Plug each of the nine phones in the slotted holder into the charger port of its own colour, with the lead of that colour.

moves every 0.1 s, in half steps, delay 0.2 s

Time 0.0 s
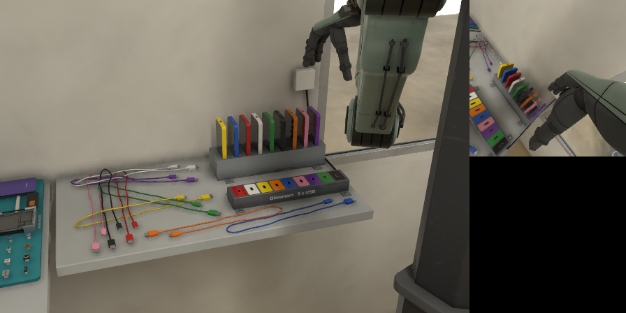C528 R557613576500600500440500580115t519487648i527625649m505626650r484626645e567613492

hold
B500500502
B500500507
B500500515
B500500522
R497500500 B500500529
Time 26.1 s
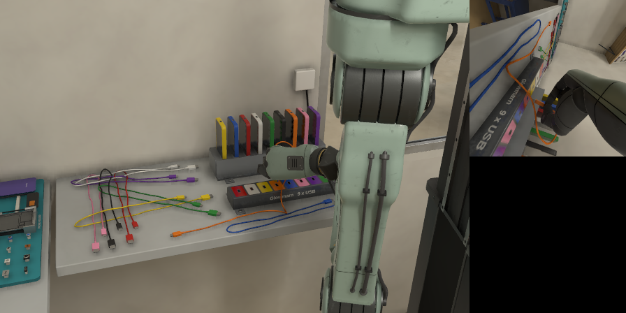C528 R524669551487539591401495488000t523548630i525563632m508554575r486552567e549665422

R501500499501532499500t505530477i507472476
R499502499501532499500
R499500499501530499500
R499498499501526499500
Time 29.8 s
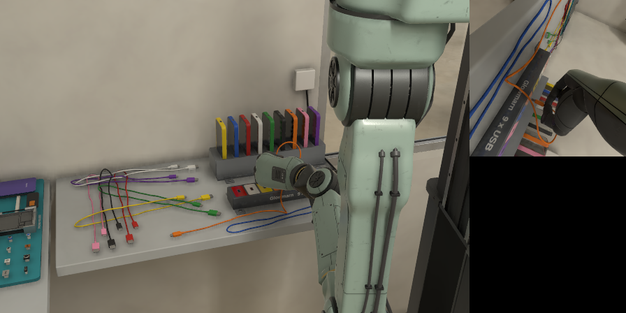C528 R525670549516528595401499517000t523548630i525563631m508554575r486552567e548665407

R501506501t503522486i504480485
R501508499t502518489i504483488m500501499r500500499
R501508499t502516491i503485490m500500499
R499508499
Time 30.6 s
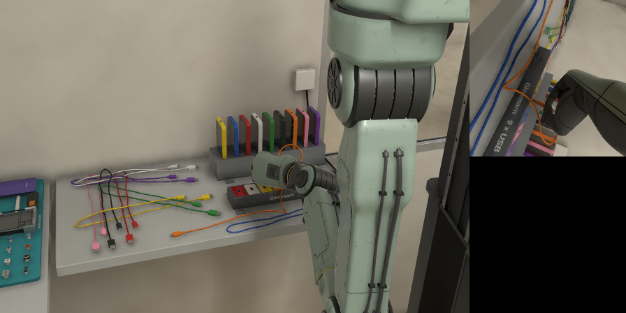C528 R526672550524535591404499526000t523548630i525563632m508554575r486552567e548665408

R497522497t505528479i507474478
Rt505530477i507472476
hold
hold
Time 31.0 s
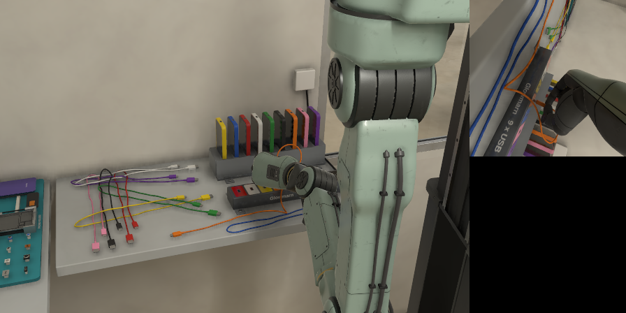C528 R526673550524534591404499527000t523549630i525563632m508554575r486552567e548665408

hold
R500508497500500500500
R500496500
R499488501i507472475
R500484500497498500500
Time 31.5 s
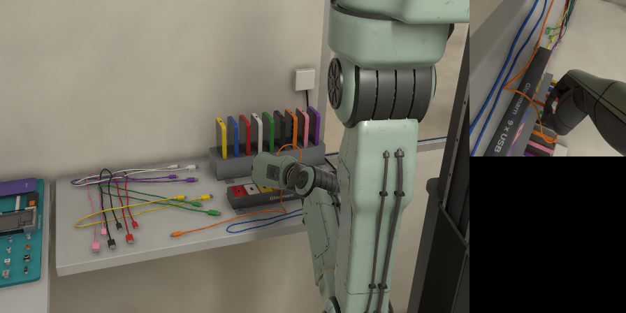C528 R526672550525534591404499527000t523549630i525563632m508554575r486552567e548665408

R501484501496496502500t504527480i506474479r500500499
R502490504496496502500t503523483i505477482m500501498r500501498
R500496503t503520487i505480486m500501497r500501497
Rt502516490i504484489m500500498r500501499
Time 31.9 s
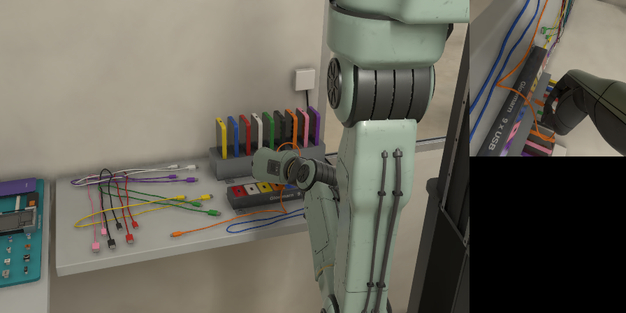C528 R526669550523537590403499525000t523549630i525563631m508554575r486552567e548665409

Rm500499500
Rt502516490i504484489m500499502r500500501
hold
Rr500499501
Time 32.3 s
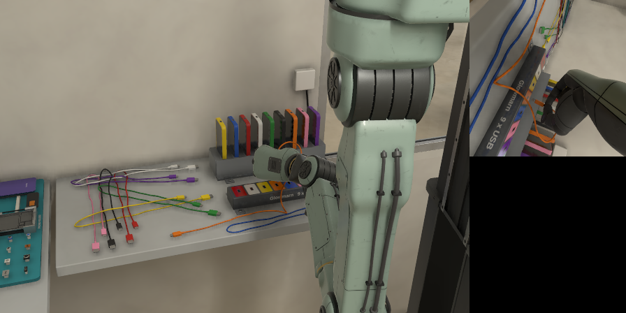C528 R526669550522537590403499524000t523548630i525563632m508555573r486553566e548665410

R500502500m500500501
R499508499503500500500
R499512499506500500500
R500512500
R500510500
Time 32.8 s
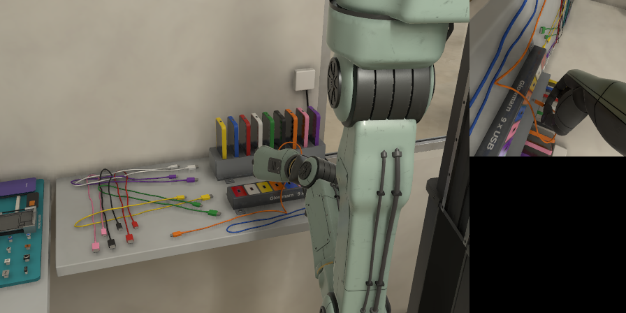C528 R525670550522537590403499524000t523548630i525563632m508554575r486552567e548665410

R500510500
R500508500
R500508497
R500510494t502519488i504482487
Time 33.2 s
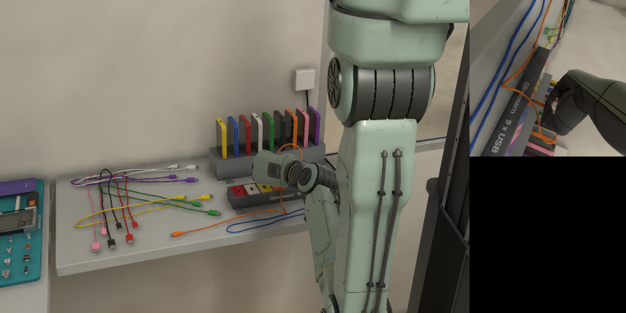C528 R525672550522535591403498524000t523548630i525563632m508554575r486552567e548665409

Rt503522485i505479484
Rt504524483i506477482
Rt504527480i506475479
Rt505529478i507473477
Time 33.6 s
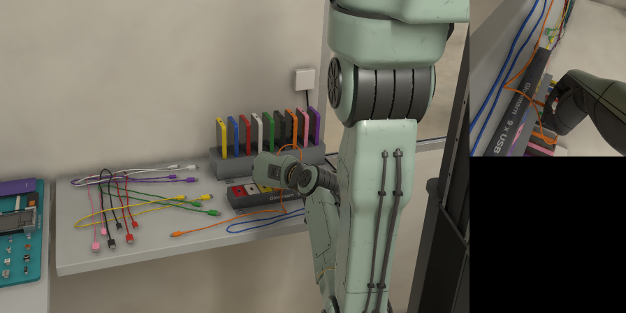C528 R525672550522535591403498524000t523549630i525563632m508554575r486552567e548665408

Rt505530476i507472475
hold
R497510497
R498512496
R498516496
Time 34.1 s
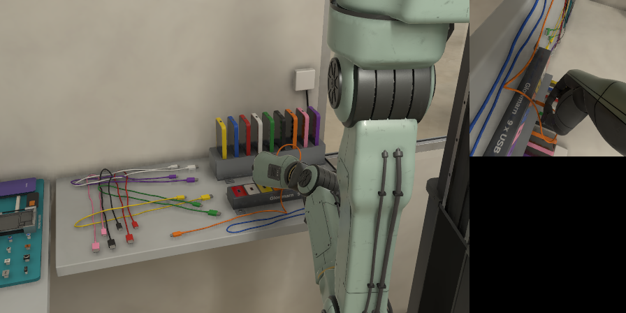C528 R525672550522535591403498524000t523549630i525563631m508554575r486552567e548665408

R498520496
R498522496
Rt505529477i507472476
R498522496497500500500t505527480i507474479m500500501r500500501
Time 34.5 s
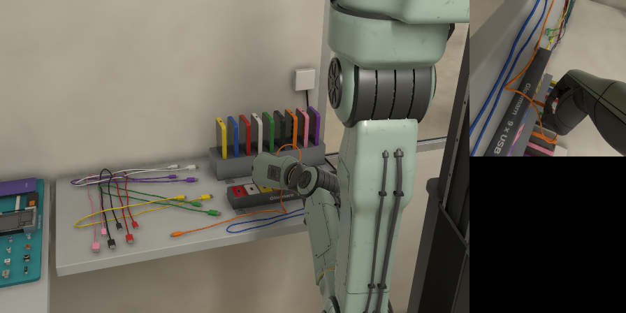C528 R525673550522534591403498525000t523549630i525563631m508554575r486552567e548665408

Rt504525482i506476481
Rt503522484i505478483m500500502r500500502
Rt503520487i505480486m500499502r500499502
Rt502517489i504482488m500499503r500499502
R498518496t502515491i503485490m500499503r500499502
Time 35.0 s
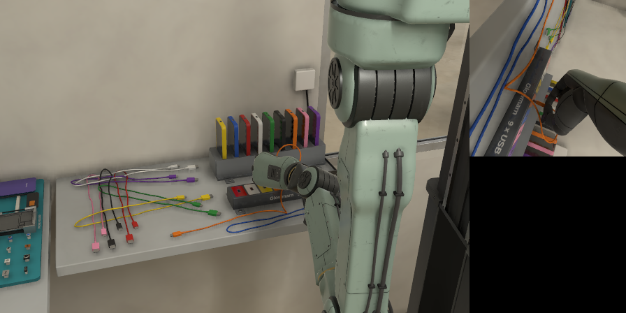C528 R525673550522534591403497525000t523549630i525563632m508554576r486552568e548665408

R500508497499500499500t502512493i503487492m500500503r500499503
R500496500500500500500t501509494i502490493m500500503
R500488500m500500503r500499503
R501484501497500500500t501510494i502489493
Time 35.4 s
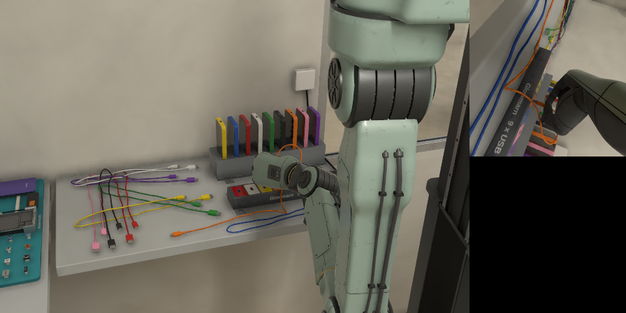C528 R525672550523535591403498525000t523549630i525563632m508553580r486550571e548665408

R501484501t501511494
R501488501496500502500t501512493i502488492
Rm500500498r500501498
Rt499513492i499488491m500500497r500501497
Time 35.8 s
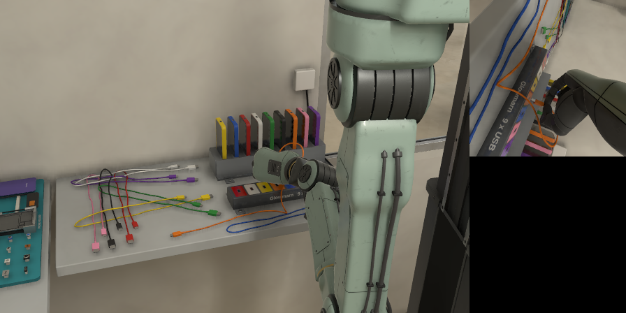C528 R526670550522536591403498525000t525548630i529563632m508553583r486549573e548665409

Rt501514492i502487491m500500497
Ri503486491m500500497r500501498
Rt502515491r500501498
Ri503485490m500501498
